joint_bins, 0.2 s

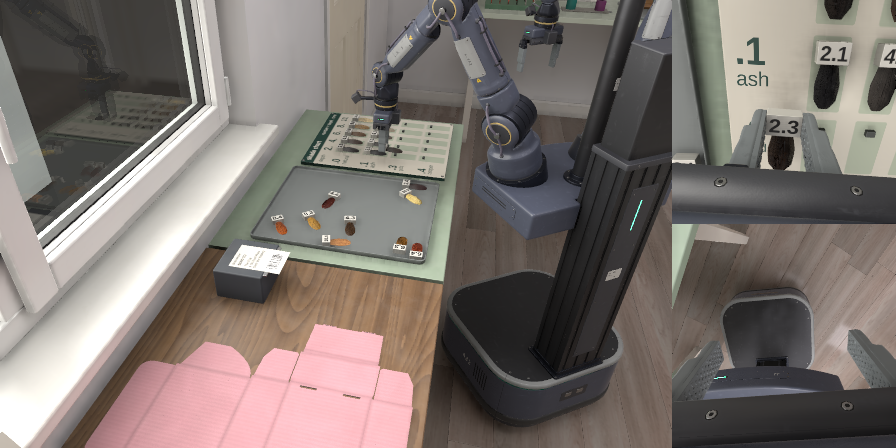R joints -25 11 5 106 -19 74 37, 361 -108 241, 0 0 -100, 0 -100 0, 110. L joints 29 16 -4 113 -24 43 37, 345 416 66, 0 0 -100, 80 -60 -1, 29. Torso joints 430. Base. Camera -992 1068 815, 77 -29 -58, -35 -94 0

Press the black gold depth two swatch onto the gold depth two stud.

128 128 128 128 128 128 128 255 110 135 128 136 120 120 161 45 128 128 128 128
